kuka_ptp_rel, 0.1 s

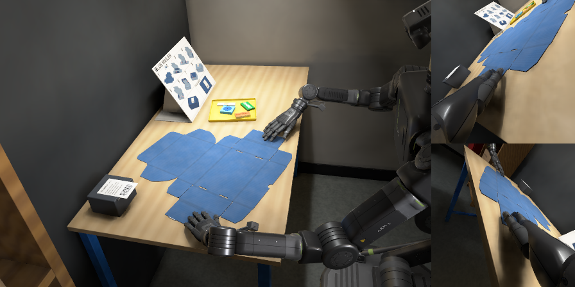R joints 13 51 -5 101 84 -63 -44, 459 -311 765, 13 15 -98, 62 76 20, 32, tips 56 104 74, 27 145 93, 4 157 97, -18 147 95, -40 123 85. L joints 46 14 15 65 46 -87 -65, 614 291 766, 13 -15 -98, -62 76 -20, 32, tips 55 -104 74, 27 -145 95, 3 -157 98, -18 -146 95, -40 -123 85. Torso joints 224. Base. Camera 328 971 1649, 27 -78 -57, -96 -27 -9

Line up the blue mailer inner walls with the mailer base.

R: PTP_REL {A1 -0.54, A2 0.39, A3 0.61, A4 -0.49, A5 1.89, A6 -0.75, A7 -2.29}
R: GRIP(29.4)
R: SET_index({index_x 0.2, index_y 1.0, index_z 1.1})
R: SET_ring({ring_x -0.5, ring_y -1.4, ring_z 0.9})
L: PTP_REL {A1 -4.08, A2 -0.34, A3 1.09, A4 6.65, A5 0.20, A6 -1.11, A7 2.33}
L: GRIP(28.2)
L: SET_index({index_x -0.2, index_y -0.4, index_z 1.1})
L: SET_middle({middle_x 0.3, middle_y 1.5, middle_z 1.2})
